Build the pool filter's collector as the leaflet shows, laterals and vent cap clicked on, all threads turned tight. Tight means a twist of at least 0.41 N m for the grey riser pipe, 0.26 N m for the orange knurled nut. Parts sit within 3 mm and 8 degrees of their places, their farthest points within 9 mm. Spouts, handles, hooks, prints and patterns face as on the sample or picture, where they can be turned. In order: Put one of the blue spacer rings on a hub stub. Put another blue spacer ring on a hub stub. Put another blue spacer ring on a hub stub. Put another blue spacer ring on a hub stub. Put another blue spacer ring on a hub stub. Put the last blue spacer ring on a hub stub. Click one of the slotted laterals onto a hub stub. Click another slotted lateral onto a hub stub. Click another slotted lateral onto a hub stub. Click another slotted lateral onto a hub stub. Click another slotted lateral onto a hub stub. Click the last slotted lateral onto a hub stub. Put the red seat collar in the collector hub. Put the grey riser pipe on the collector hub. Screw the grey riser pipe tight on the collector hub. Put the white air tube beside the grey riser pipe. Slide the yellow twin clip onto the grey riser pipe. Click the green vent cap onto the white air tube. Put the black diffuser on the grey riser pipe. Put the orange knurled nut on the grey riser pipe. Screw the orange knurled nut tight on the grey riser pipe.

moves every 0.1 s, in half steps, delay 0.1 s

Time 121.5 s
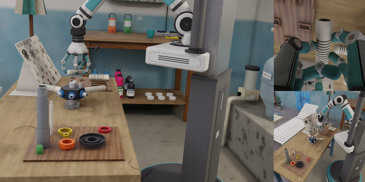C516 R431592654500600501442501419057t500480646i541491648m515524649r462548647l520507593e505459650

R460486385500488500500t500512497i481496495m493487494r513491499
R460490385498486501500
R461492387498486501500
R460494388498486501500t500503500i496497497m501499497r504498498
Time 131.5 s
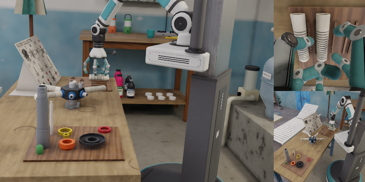C516 R451607720500600500427500431073t500469647i553483647m520528647r461555647l520507593e507468684

R503516501
R504532500
R504538500
R503530501
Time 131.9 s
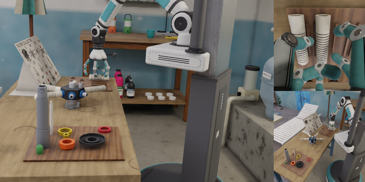C516 R451611720500600500427500431073t500469647i553483647m520528647r461555647l520507593e506470685

R503516501
hold
hold
Rt500511500i490503500m494492500r506492500
Rt500513500i486505500
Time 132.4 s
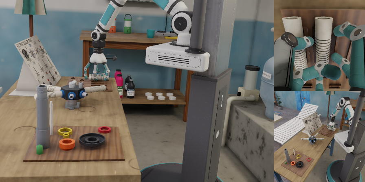C516 R451615720500600500427500431073t500469647i553483647m520528647r461555647l520507593e504473686

Ri486505500
Rt500507499i490503500m497495500
Rt500509497i485504498m495493498r503495499
Rt500512495m494489497r504492498
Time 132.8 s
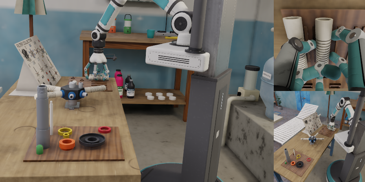C516 R451615721500600500427500431058t500478648i543487648m516523648r465549647l520507593e504473686

Rt500514494m492487495r505490498
Rt500515492m492485493r507489498
Rt500516491m492484492r509487498
Rt500517489m492483492r511485498
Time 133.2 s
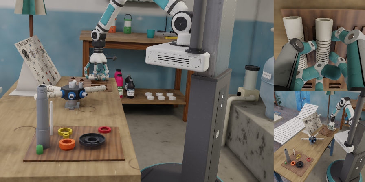C516 R451615720500600500427500431056t500480648i542488648m516523648r464548646l520507593e504473686

hold
hold
R502480499
R503458496501498502500
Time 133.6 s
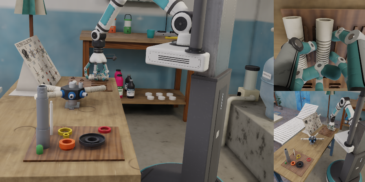C516 R451615720500600500427500431055t500481646i542488648m516522648r465548646l520507593e504473686

R507442471501484502500
R512440441500468500500
R514446413500452500500
R515454394500440500500
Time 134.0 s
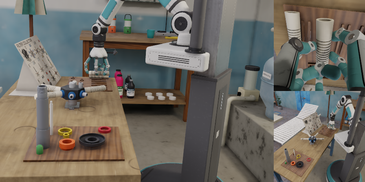C516 R452605714499600500436500423055t500481646i542488648m516522648r464548646l520507593e509464680

R516458387500434500500
R516460387499434498500
R519460388499436498500
R519460388498436501500
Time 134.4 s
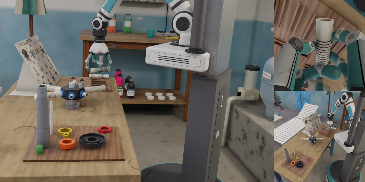C516 R455595690500600501478501402055t500481646i542488648m516522648r464548646l520507593e515453666

R519460388498434501500
R517462388499434498500
R518468386499434498500
R519478383498434501500
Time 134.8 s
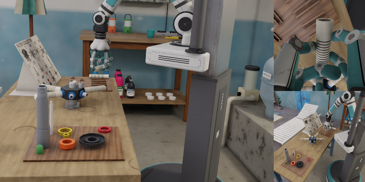C516 R459587666500600501527501404055t500481646i542488648m516522648r464548646l520507593e523446654

R518492381498434501500
R518504381499434498500
R518512381499436498500
R516518382498436501500
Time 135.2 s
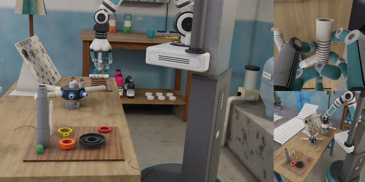C516 R462585640499600501570501429055t500481646i542488648m516522648r464548646l520507593e527444644

R516520382498434501500
R516520382497434499500
R518520381499436498500
R517520384500438500500
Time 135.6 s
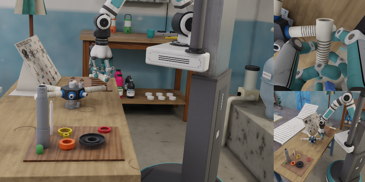C516 R466589614499600501596501471055t500481646i542488648m516522648r464548646l520507593e525446633

R514522392498442501500
R513526407497448499500
R507538437497464499500
R501550468498482501500
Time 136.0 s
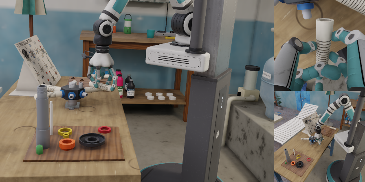C516 R469594591500600501599500515055t500481646i542488648m516522648r464548646l520507593e522450621

R499548489498494501500
R500534500
R501516502
R501504502
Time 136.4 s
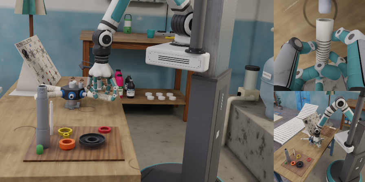C516 R469604586499600501597500523055t500481646i542488648m516522648r464548646l520507593e517456616

hold
hold
R496496505500498500500
R489496508499494498500
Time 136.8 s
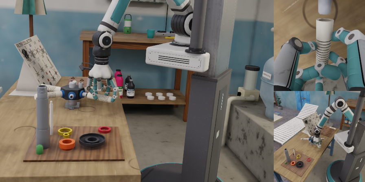C516 R469605586499600500597501523055t500481646i542488648m516522648r464548646l520507593e516456616

R481498510
R479498511
R481498510
R482498510
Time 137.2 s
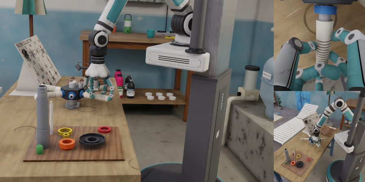C516 R465604588500600500597500526055t500481646i542488648m516522648r464548646l520507593e514457617

R482498510
R484498509
R480498509t500500501m498495497r504495501
R476498511t500500503m499493496r507492501
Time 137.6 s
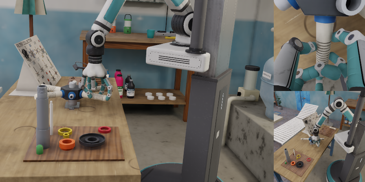C516 R462605589501600500597499526056t500482645i541490648m515524649r463550646l520507593e513458618

R474496512m500489495r510487500
R477498512t500497504m501484494r512484499
R483500511t500494503m499479492
R490498507t500491502m499478491
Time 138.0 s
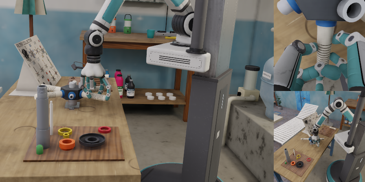C516 R461604589501600500597499526058t500485647i540494648m517524648r462554647l520507593e512459618

R500500504
R505500502
R503498501
Rt500505498i488502497m492505501
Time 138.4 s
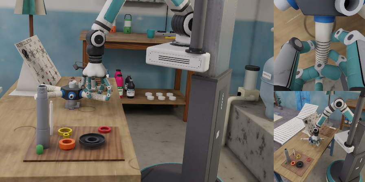C516 R462604589501600500597500525056t500478648i541488648m519516646r463548647l520507593e513458618

Rt500508496i487503497m489508502
Rt500511495m489508502r511490499
R497500504t500498497i511496500m498513500r495506500
Rt500489497i514494500m499511499r492509500
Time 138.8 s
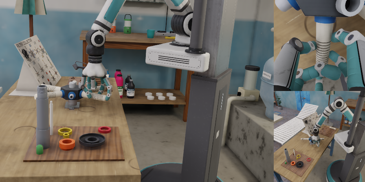C516 R462604589500600500597500526056t500481647i541490648m517521648r463550647l520507593e513458618

Rt500489496i515492500m502509498r490511499
Rt500488496i512494499m508502498r495505499
Rt500491501i502498499m506498499r502499499
Rt500497504i498500499m503497500r505496500
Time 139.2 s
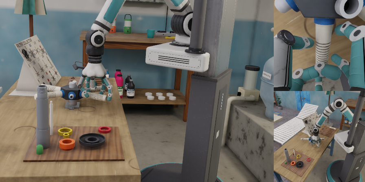C516 R462605590500600500597500526079t500468642i556482648m520530646r455559646l520507593e513458618

Rt500502504i496501499
Rt500504502m499499500r503498500
Rm499500500
Rr501499500
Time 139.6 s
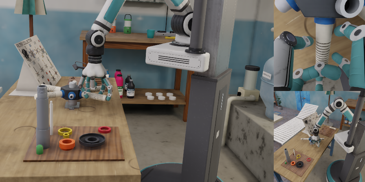C516 R462605589500600500597500526074t500469646i553483647m521528646r460555646l520507593e513458618

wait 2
R503476501
R504454503500502500500
R505432509500514500500
R503424526500530500500
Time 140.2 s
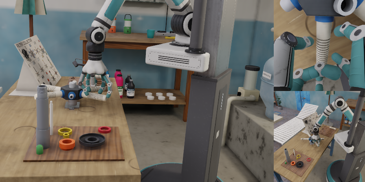C516 R462600589500600500597500525073t500469646i553483647m521528646r460555646l520507593e516455619

R497444565500548500500
R493476604500560500500
R491496621500564500500
R490500624500562500500
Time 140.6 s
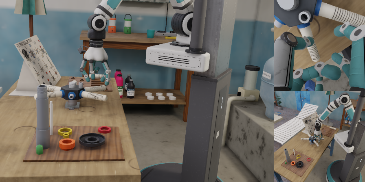C516 R461589603500600499600500492073t500469646i553483647m521528646r460555646l520507593e522448629

R492502625502562499500
R492502625502562499500
R491502623502562499500
R490502624503562501500
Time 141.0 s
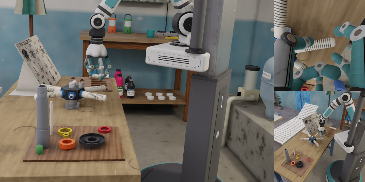C516 R459589629500600499585499448073t500469646i553483647m521528646r460555646l520507593e522447640

R490506624503560501500
R490508624501560502500
R490512624501562502500
R491516623502562499500
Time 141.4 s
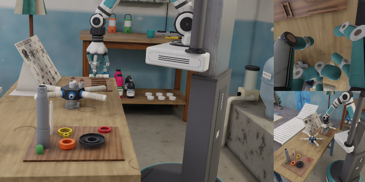C516 R456591656500600499553499415073t500469646i553483647m521528646r460555646l520507593e519448651

R491522621502562499500
R492526620502562499500
R492526620503560501500
R492526620503560501500
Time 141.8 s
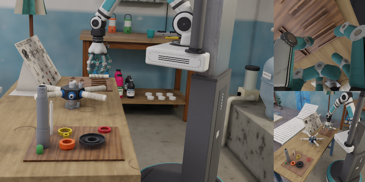C516 R454595682500600499508499400073t500469646i553483647m521528646r460555646l520507593e514453663

R492528620501562502500
R491528618500562500500
R491524614502558499500
R492522607503552501500
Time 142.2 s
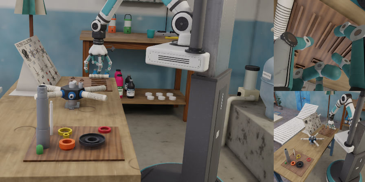C516 R452602708500600499462499407073t500469646i553483647m521528646r460555646l520507593e510461677

R496520589503546501500
R497516570500538500500
R497510549500526500500
R499506532503516501500
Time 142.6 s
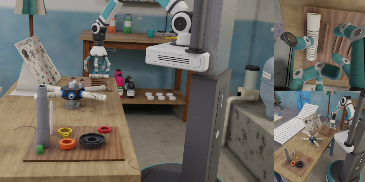C516 R450606728500600499432499426073t500469646i553483647m521528646r460555646l520507593e508470688

R501502515503508501500
hold
R500498500
hold
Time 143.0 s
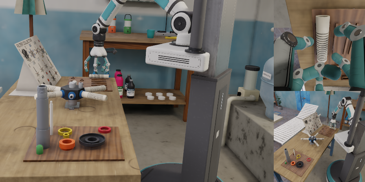C516 R450607733500600500427500432073t500469646i553483647m521528646r460555646l520507593e507472690

R502500499
R502514499
R500530500
R500536500
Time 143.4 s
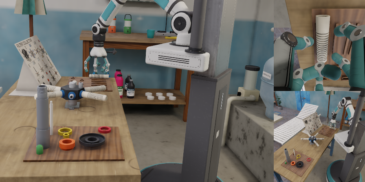C516 R450609733500600500427500432073t500469646i553483647m521528646r460555646l520507593e507473690

R500530500
R502516499
R502504499
hold
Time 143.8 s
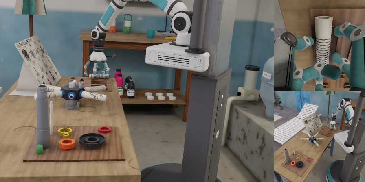C516 R449615733500600500427500432073t500469646i553483647m521528646r460555646l520507593e505477692

hold
Rt500513500i486504500m494492500r506492500
hold
Ri486504500m494493500
Rt500506500i490503499m496495500
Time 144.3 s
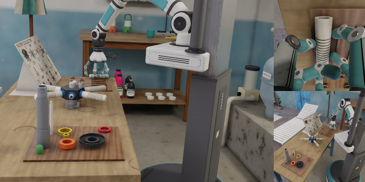C516 R449615733500600500427500432059t500478647i545486647m517524647r464549646l520507593e505477692

Rt500508498i485504497m494492498r503496500
Rt500511497i486503497m493489497r505494500
Rt500513495m492488496r507492500
Rt500514493m492486494r508490500
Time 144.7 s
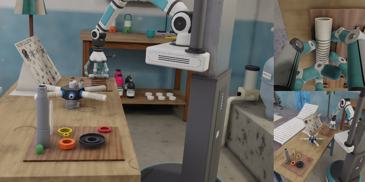C516 R449615733500600500427500432056t500480648i542488648m516523648r465548647l520507593e505477692

Rt500515491m491484492r510489500
Rt500515488r511487499
hold
hold
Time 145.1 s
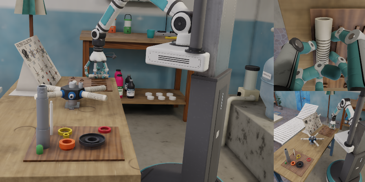C516 R449615733500600500427500432055t500480646i542488648m516522648r465548647l520507593e505477692

R503478501
R502458495500498500500
R501444468500490500500
R499444435500484500500
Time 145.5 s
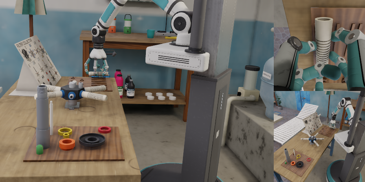C516 R449609732499600500428500431055t500480645i542488648m516522648r465547647l520507593e506474690

R494452405500476500500
R494464387499472498500
R494468380499470498500
R494468380500470500500
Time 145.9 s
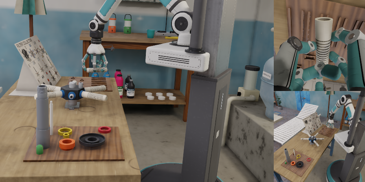C516 R448600710500600500442500419055t500480645i542488648m516522648r465547647l520507593e509463679

R495468382498470501500
R495470382498470501500
R494470383497472499500
R494468383497472499500
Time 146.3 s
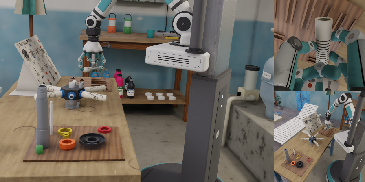C516 R446594684499600501462500408055t500480645i542488648m516522648r465547647l520507593e511456665

R496468384498470501500
R495470382500470500500
R495472382500470500500
R495476382497470499500
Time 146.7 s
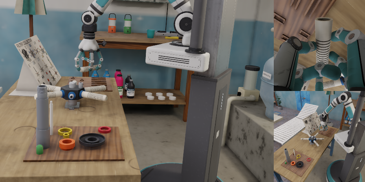C516 R445587658500600501483501401055t500480645i542488648m516522648r465547647l520507593e515451653

R495480382497470499500
R494482380498470501500
R493486379498470501500
R493488379498470501500
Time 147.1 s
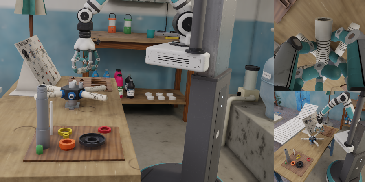C516 R443583629500600500509500400055t500480645i542488648m516522648r465547647l520507593e516450639

R494490380498472501500
R494488380500472500500
R494488380499470498500
R496490379497470499500
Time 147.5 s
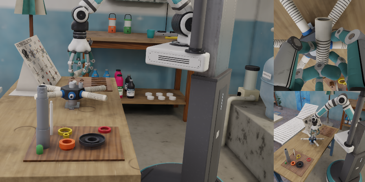C516 R441581605500600501528501404055t500480645i542488648m516522648r465547647l520507593e515452631

R496490379498470501500
R494490380498470501500
R494500380498468501500
R495516389498466501500
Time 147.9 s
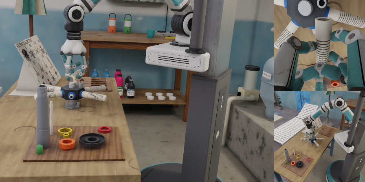C516 R440580579500600500549500413055t500480645i542488648m516522648r465547647l520507593e513457620

R498552424498468501500
R501582463498472501500
R501586490498482501500
R501572502498492501500
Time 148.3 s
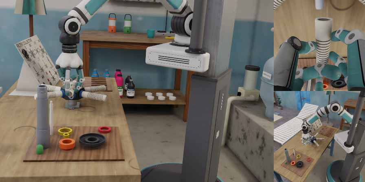C516 R439593564500600500567500426055t500480645i542488648m516522648r465547647l520507593e508467609

R501554506
R502536504
R501516502
R503502501500500500500
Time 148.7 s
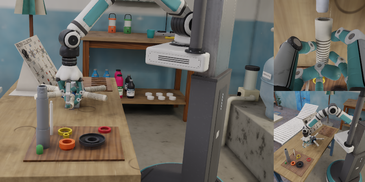C516 R439604565500600500569500427055t500480645i542488648m516522648r465547647l520507593e504473607

hold
hold
R499498510496500500500
R496498518493500499500
R496496522
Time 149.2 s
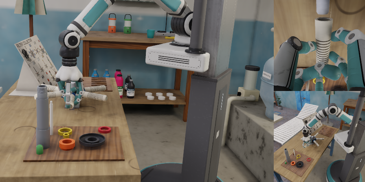C516 R439604566500600498569498427055t500480645i542488648m516522648r465547647l520507593e503473607

R499496523
R499498523
R499498523
R499498523
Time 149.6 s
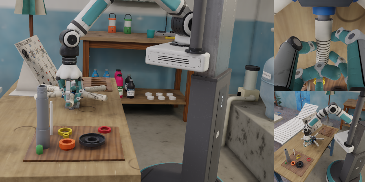C516 R438604571500600497569497427055t500480645i542488648m516522648r465547647l520507593e503472610

R500498521
R501498522t500501502m498496497r502498499
R501498527t500501504m498493496r504495498
R502498529t500503503m499490495r506493498
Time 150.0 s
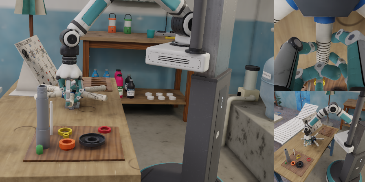C516 R437604573500600496569497428058t500482645i541491647m515526649r463551647l520507593e502471612

R503500526t500499504m499484494r509488499
R506500519t500496503m498482493r511485499
R508500511t500493502
R508502502
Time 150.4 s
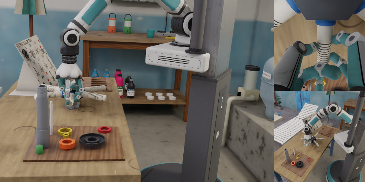C516 R437604574499600496569498428058t500484648i540494647m517525648r463553646l520507593e503470613

R509502495
R506502499
R504502503
Rt500503497
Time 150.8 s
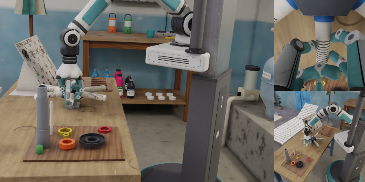C516 R437604572499600497569498427056t500480649i541489648m518520647r464549647l520507593e503471612

Rt500505495
Rt500490498i512496500m505507500r495506500
Rt500489497i515495500m505507499r492511500
Rt500489496i516495500m505507498r490514499
